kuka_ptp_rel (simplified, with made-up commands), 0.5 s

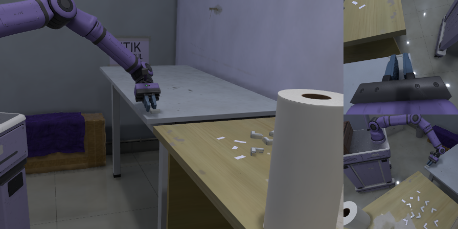R joints 22 74 -27 64 -22 75 -50, 724 -585 892, -75 -35 -56, -42 91 -1, 14. Camera -603 -818 1243, 96 11 -27, 12 -99 3

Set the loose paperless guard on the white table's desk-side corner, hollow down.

PTP_REL {A1 -0.30, A2 -0.13, A3 0.03, A4 0.94, A5 0.01, A6 -0.59, A7 0.42}
GRIP(0.0)
